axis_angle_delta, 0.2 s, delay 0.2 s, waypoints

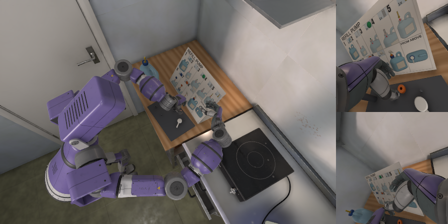R 678 -67 1054, -25 92 -29, 96 19 -22, 38, tips 15 21 124, 21 73 125, 4 74 125, -12 74 122. L 609 66 882, 0 0 -100, -90 -44 0, 42, tips 15 -18 125, 24 -76 125, 6 -75 126, -10 -40 66. Base. Camera 321 -403 1870, 18 43 -88, 88 -47 -5

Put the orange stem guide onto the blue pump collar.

right position: 0.0 0.0 0.0; thumb: 0.0 0.0 0.0; index: 0.0 0.0 0.0
left position: -0.1 -0.1 -4.4; gripper: 4.2; thumb: -0.1 0.0 -0.1; index: 0.0 -0.1 0.0; middle: 0.0 0.0 0.0; ring: 0.0 0.0 0.0
base: 0.0 0.0 0.0
